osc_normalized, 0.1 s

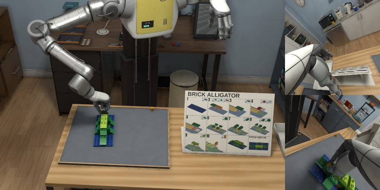R 357 -379 73, 2 2 -100, 8 100 3, 2, tips 16 37 134, 17 62 136, 7 49 68, -11 46 60. L 576 98 553, 0 0 -100, -100 0 0, 104, tips 9 10 133, 25 -112 135, 6 -113 135, -11 -113 131. Base. Camera 1781 -711 1222, -76 29 -58, 36 93 1

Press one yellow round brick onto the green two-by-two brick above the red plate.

[0.000, 0.000, 0.000, 0.000, 0.000, 0.000, 1.00, 0.000, 0.000, 0.000, 0.000, 0.000, 0.000, 0.000, 0.000, 0.000, 0.000, 0.000, 0.000, 0.002, 0.001, -0.001, 0.000, 0.000, 0.000, -1.00, 0.000, 0.000, 0.000, 0.000, 0.000, 0.000, 0.000, 0.000, 0.000, 0.000, 0.000, 0.000, 0.000, 0.000, 0.000]
